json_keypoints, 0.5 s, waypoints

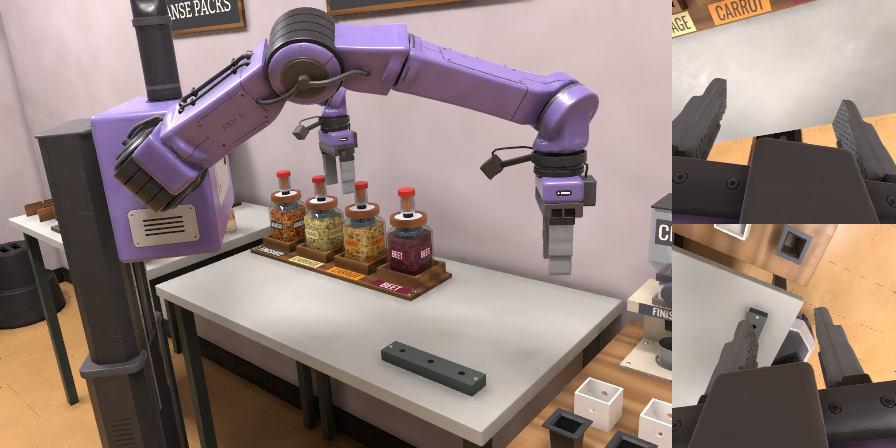R 616 -360 262, 0 0 -100, -28 -96 0, 51. L 365 210 262, 0 0 -100, 28 -96 0, 94. Base. Camera 263 -1122 593, 6 95 -30, 99 -9 -9
{"right": {"points": [616.1, -359.3, 382.5, 626.1, -325.5, 262.4, 606.0, -393.6, 262.6]}, "left": {"points": [364.7, 209.7, 381.9, 380.6, 155.2, 261.9, 348.5, 264.5, 262.0]}, "base": [0.0, 0.0, 0.000]}

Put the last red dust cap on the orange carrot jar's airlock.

{"done": true}
